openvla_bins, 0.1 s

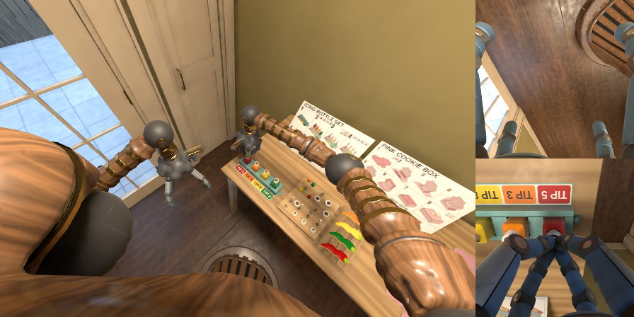R 57 -33 995, 0 55 83, 3 -83 55, 6, tips 0 -13 180, 12 0 180, 0 12 181, -15 0 179. L -229 88 743, 0 56 83, 96 24 -16, 195, tips 0 110 179, 110 0 179, 0 -110 179, -110 0 179. Base. Camera 934, 0 -56 -83

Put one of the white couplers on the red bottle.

128 129 130 128 128 128 0 128 128 128 128 128 128 128 128 128 128 128 128 128 128 128 128 128 128 255 128 128 128 128 128 128 128 128 128 128 128 128 128 128 128
